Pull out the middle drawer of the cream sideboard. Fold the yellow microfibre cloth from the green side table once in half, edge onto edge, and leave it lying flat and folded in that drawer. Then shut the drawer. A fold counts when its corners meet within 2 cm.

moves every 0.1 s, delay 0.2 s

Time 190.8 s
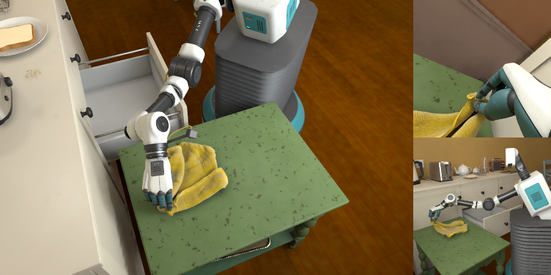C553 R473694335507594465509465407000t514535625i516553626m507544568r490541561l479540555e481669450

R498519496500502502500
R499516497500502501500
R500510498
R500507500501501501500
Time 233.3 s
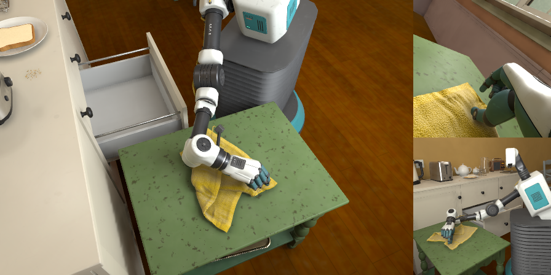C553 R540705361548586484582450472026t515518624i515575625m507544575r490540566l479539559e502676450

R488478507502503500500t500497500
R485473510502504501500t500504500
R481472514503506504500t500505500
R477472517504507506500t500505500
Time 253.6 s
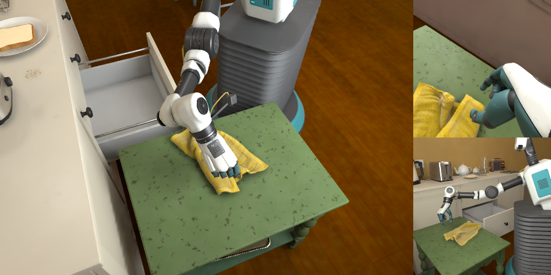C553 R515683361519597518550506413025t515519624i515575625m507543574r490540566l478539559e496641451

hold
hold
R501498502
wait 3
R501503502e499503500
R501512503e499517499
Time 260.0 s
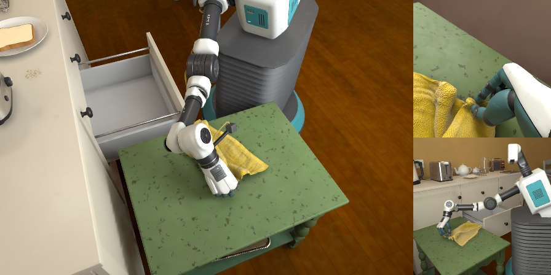C553 R517706358520597517551505414003t516527624i518545624m507544568r490541561l479540555e497664448

R498480506t500505499
R498484505
R499489504
R499493503
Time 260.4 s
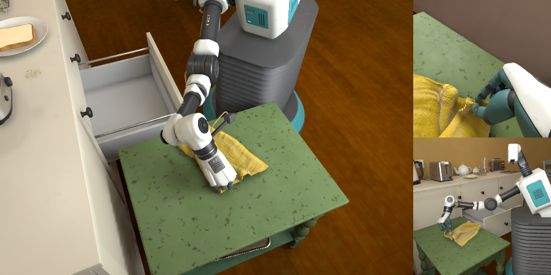C553 R516698360521596518551505414002t516528625i518546624m507544568r490541561l479540555e497664448

R500497502
hold
hold
hold
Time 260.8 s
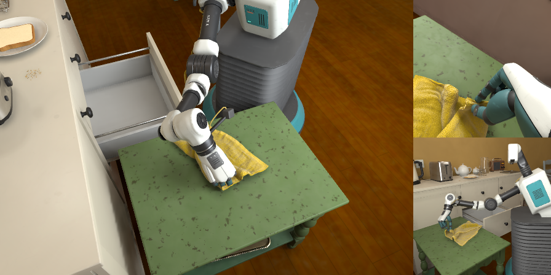C553 R516696361521596518551505414002t516528625i518546624m507544568r490541561l479540555e497665448

R500496501499500501500
R498492501
R496488501498499501500
R493484501497499502500
R490479501496499502500
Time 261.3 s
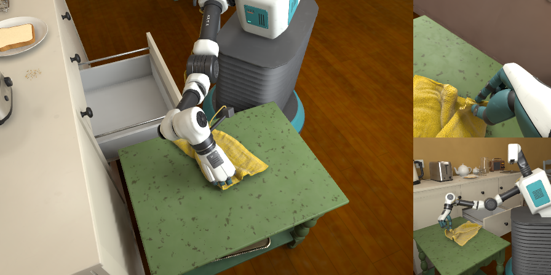C553 R515694361520597517551505414002t516528625i518546624m507544568r490541561l479540555e496664448

R487476502496499502500
R485474502496499502500
R484475503497499502500
R484476504497500502500
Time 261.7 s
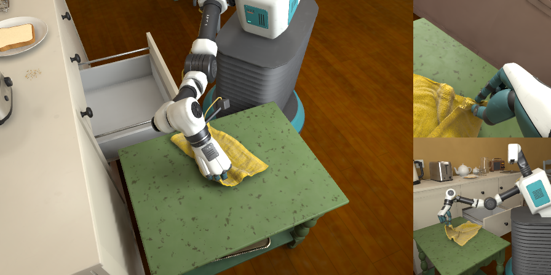C553 R510686361517598512552501415002t516528625i518546624m507544568r490541561l479540555e494663448

R484480505498500502500
R486483504
R489487504
R492491503
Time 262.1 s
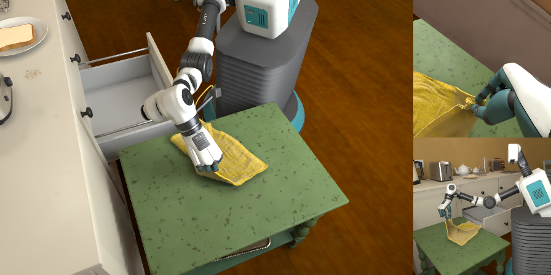C553 R503678362515599509553500415002t516528625i518546624m507544568r490541561l479540555e490662448

R494494502
hold
R500497501499500501500
hold
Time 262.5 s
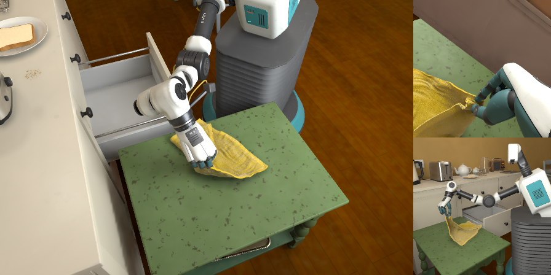C553 R500676363515599509553500415002t516528625i518546624m507544568r490541561l479540555e488660448

hold
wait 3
R502499500
hold
hold
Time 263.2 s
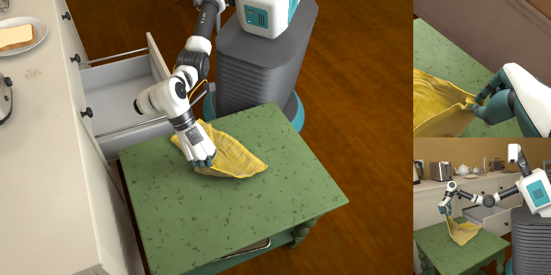C553 R500676363514599508553500415002t516528625i518546624m507544568r490541561l479540555e489661448

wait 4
R504499502500499499500
R507499502501498498500
R514500504501496497500
R519501504502493496500
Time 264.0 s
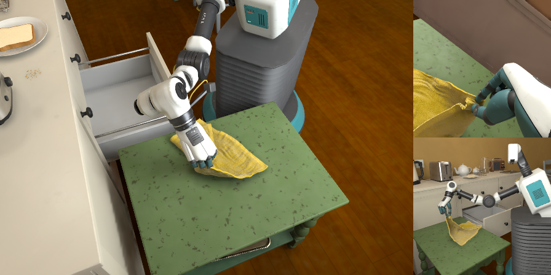C553 R502676363515598509554499416002t516528625i518546624m507544568r490541561l479540555e489661448

R526503506502490495500
R530505508503488493500
R534508510503488492500
R536511511504487491500
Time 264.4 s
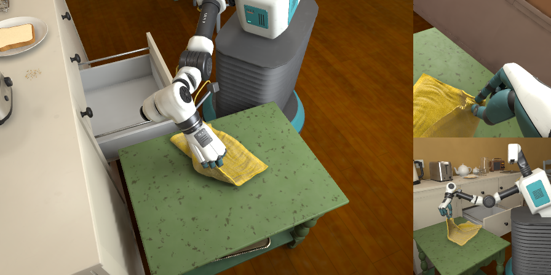C553 R510677365520597514563498422002t516528625i518546624m507544568r490541561l479540555e492661447

R535514512504488491500
R533516512504488491500
R530519512504490491500t499505499
R528521511504491492500
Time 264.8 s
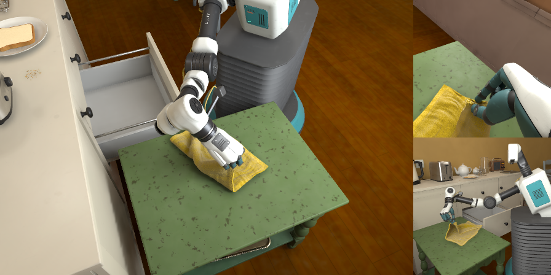C553 R524683369529593523574493433002t516528625i518546624m507544568r490541561l479540555e497662447

R524522511504493493500
R520522510503494494500
R517521509502495495500
R515521508501496496500
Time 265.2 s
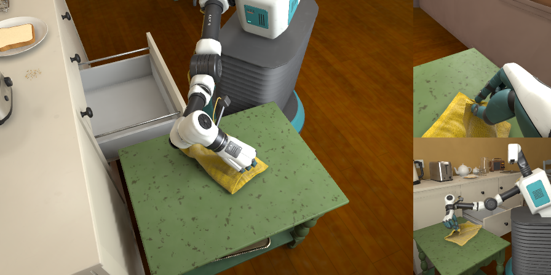C553 R533692374535589531580489441002t516528625i518546624m507544568r490541561l479540555e500664448

R513520507501497497500
R512519506501498498500
R510516505501498498500
R508514504
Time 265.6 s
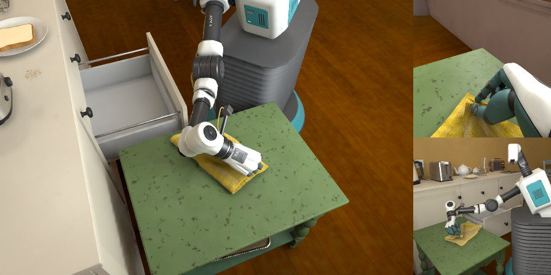C553 R539700376537586534582486445002t516528625i518546624m507544568r490541561l479540555e502666448

R506510503500499499500
R504506503
R503502502
hold
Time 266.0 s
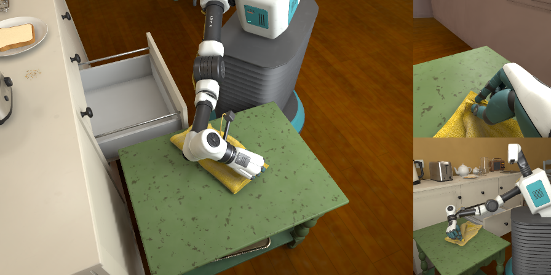C553 R541705377538585535583485446002t516528625i518546624m507544568r490541561l479540555e502666448

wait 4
R500498502
R500497503
hold
R500498502
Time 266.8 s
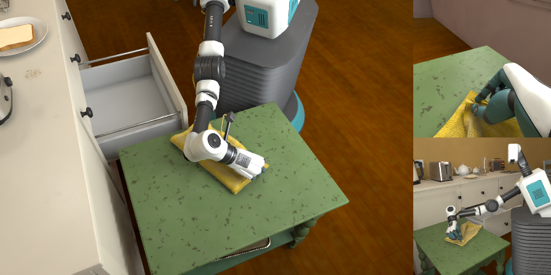C553 R541705377538585535583485446002t516528625i518546624m507544568r490541561l479540555e502666449

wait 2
Rt499504499i500499500
Rt499499499i499511502m500500502r500500502l500500501
Rt499493500i498524503m500500505r500499503l501498503
Rt500491500i498526502m500500506r500499503l500499504
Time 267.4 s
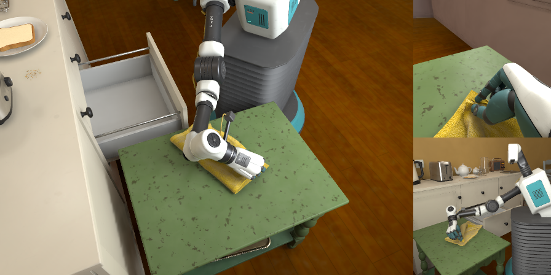C553 R541705377538585535583485446002t516528624i517546624m507544568r490541561l479540555e502667449

Ri498522500r500500502
Rt500496500i499509498r500500502
hold
Ri500500499r500500501
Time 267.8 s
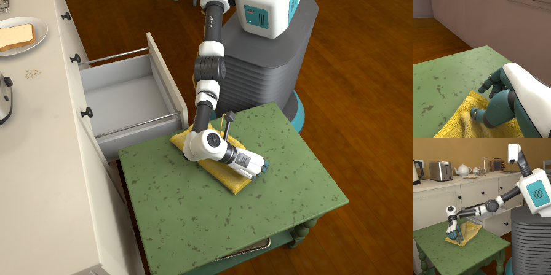C553 R541705377538585535583485446024t515520624i515574627m507543575r490540565l478539559e502667449

hold
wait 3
R501494501e497490498
R500484501499500500500e496475498
R500474500e494453497
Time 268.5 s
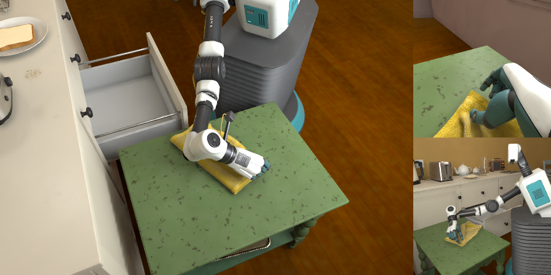C553 R541705377538585535583485446025t515519624i515574625m507544575r490540566l478539559e502666449

R500467499498500501500e492435495
R501464502498500501500e491424493
R500463503498500502500e493421495
R500470504498500501500e497444499
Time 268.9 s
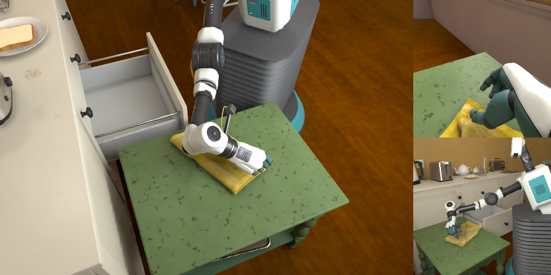C553 R541693376538586533583485447025t515519624i515574625m507544575r490540566l478539559e500645447

Re499477501
R501498504500500500500
hold
hold
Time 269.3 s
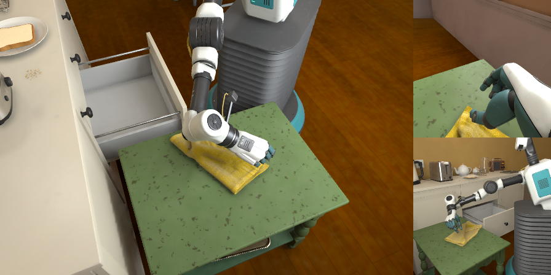C553 R541687377537587532583484447025t515519624i515574625m507544575r490540566l478539559e500631447

hold
R499497505t500499500i500501500e501518506
R494498508500501499500e502536512
R487501514501502499500e501550518
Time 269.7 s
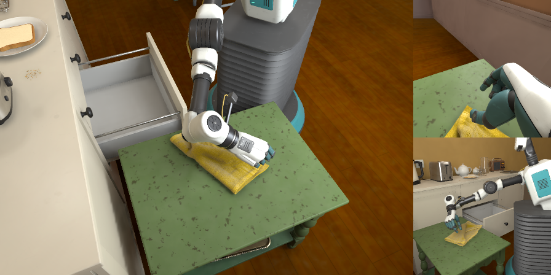C553 R541686376537587532583484447025t515519624i515574625m507544575r490540566l478539559e500632447

R482502519502502498500
R476502525502503499500
R472501529501504500500
R468502533500506502500
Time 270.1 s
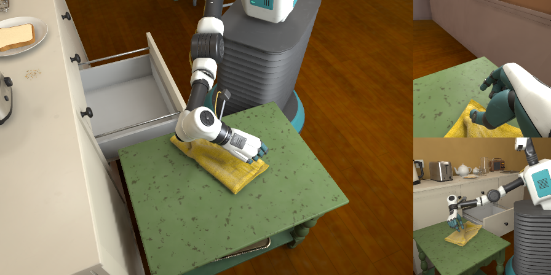C553 R534687382539586533581484444026t515518624i515575625m507544575r490540566l478539559e500652455

R465502536499507504500
R463501541498508506500
R464500545497508509500
R467499544496509511500
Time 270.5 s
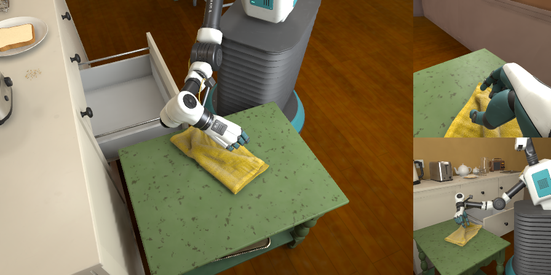C553 R521689396538588528576487437026t515518624i515575625m507544575r490540566l478539559e499669469

R470498541496509512500
R475497535497508511500
R481497527498507510500
R487498519498505507500
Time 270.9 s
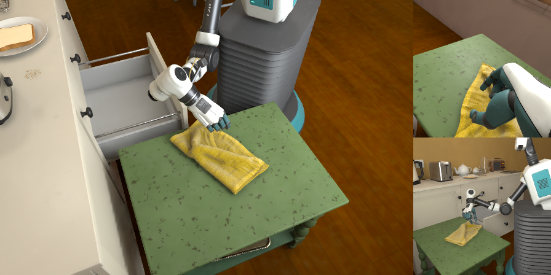C553 R508689412528594519570494428026t515518624i515575625m507544575r490540566l478539559e497680484

R493498513499503505500
R497498507499501503500
hold
hold
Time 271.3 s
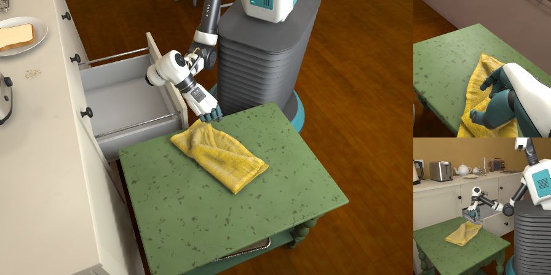C553 R504689417522596516566497425026t515518624i515575625m507544575r490540566l478539559e495683489

hold
hold
hold
R501498499
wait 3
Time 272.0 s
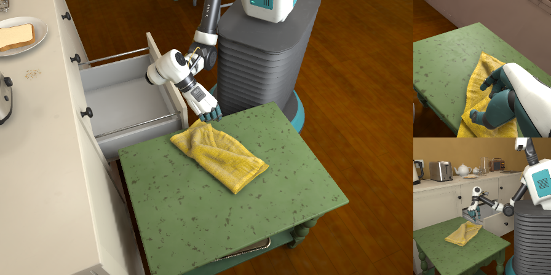C553 R504689417521597515566497425026t515518624i515575625m507544575r490540566l478539559e495683489

R497505501500500501500
R492512501500499502500
R487521502500499502500
R485525502499498503500
R488524503
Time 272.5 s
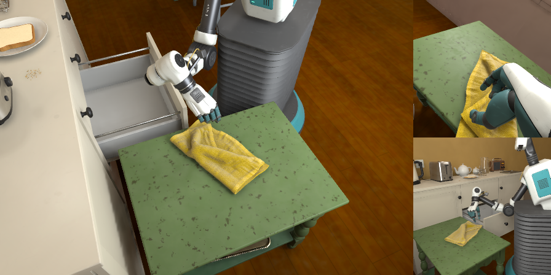C553 R502693417520597516567498426026t515518624i515575625m507544575r490540566l478539559e494684491

R491521502499499502500
R496517501
R498516501
R500514501
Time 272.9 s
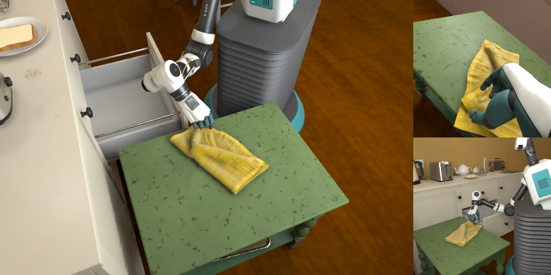C553 R497702418517597515568499427026t515518624i515575625m507544575r490540566l478539559e492685495

R501513501
R502507501
hold
R501499500
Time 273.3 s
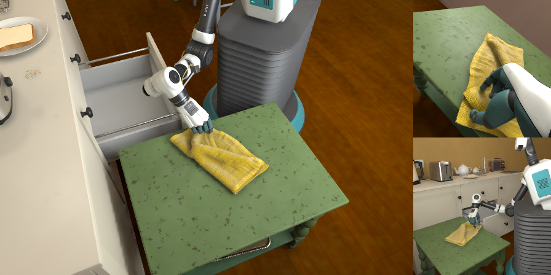C553 R496708418517597515568499427026t515518624i515575625m507544575r490540566l478539559e492686496

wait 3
Rt500505500i500496500
hold
Rt500505500i500496500
Rt500504500i500496500
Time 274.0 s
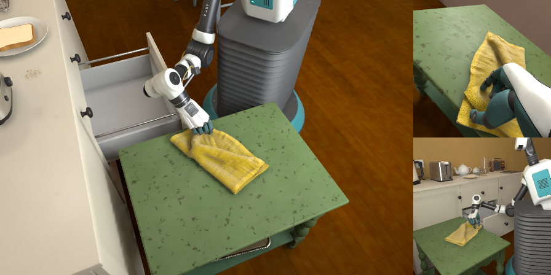C553 R497708418517597515568499427024t515520624i515574625m507544575r490540566l478539559e493686496

Rt500504500i500495500
Rt500504500
Rt500504500i500495500
Rt500504500i500495500
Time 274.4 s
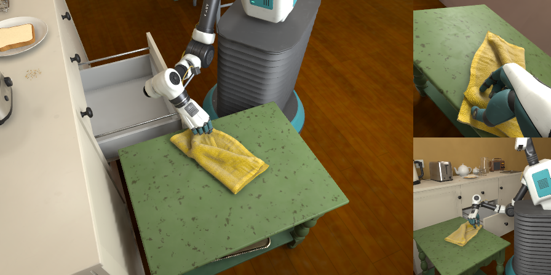C553 R497708418517597515568499427016t515525624i515570625m507544575r490540566l478539559e493686496

Rt499504500i500495500
Rt499504500i500494500
Rt500504500i501494500
Rt500504500i501493500
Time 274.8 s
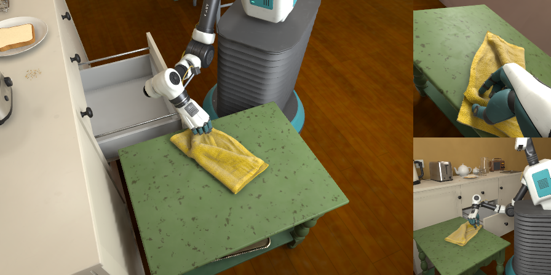C553 R497708418517597515568499427010t515530624i515566626m507544575r490540566l478539559e493686496

Rt500504500i501493500
Rt500504500i501492499
Rt500505500i501492499
Rt500505500i501492499
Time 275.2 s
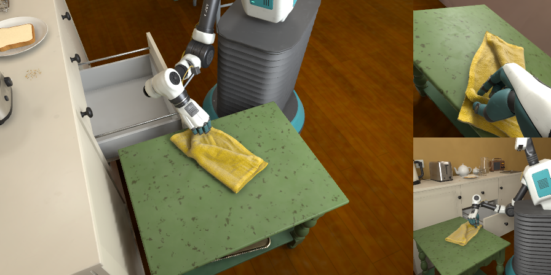C553 R497708418517597515568499427003t515534625i516560627m507544575r490540566l478539559e492686496

Rt500506500i501493499
Rt500508499i500497499
Rt500510499
Rt500509497i501491497m500500499
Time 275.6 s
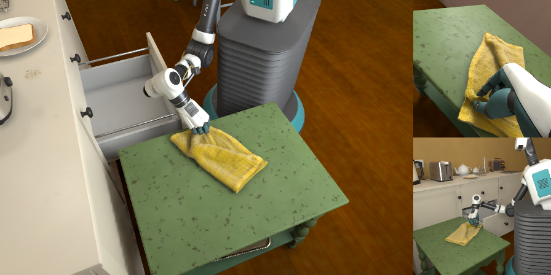C553 R497708418517597515568499427000t515536626i516556627m507544575r490540566l478539559e492686496

Ri502489497m500500497r500501498l501500498
Rr500500497
Rm500500497r500500497l501500497
Rm500500497r500500497
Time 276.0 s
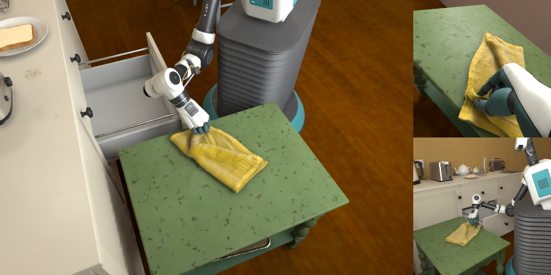C553 R497708418517597515568499427000t515537625i516557627m507544573r490540565l479539558e492686496

Rm500500497l500501498
R501499501500499500500r500501498
R501498501499498501500
R501495501498497502500
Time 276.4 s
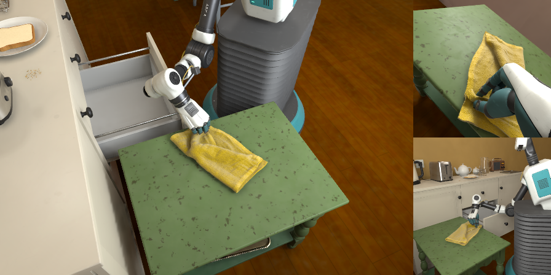C553 R497708418517597515568499427000t515537625i517556627m507544569r490540561l479540556e492686496

R501492502497495502500
R501488502497493503500
R501485502496492504500
R501482502495491505500
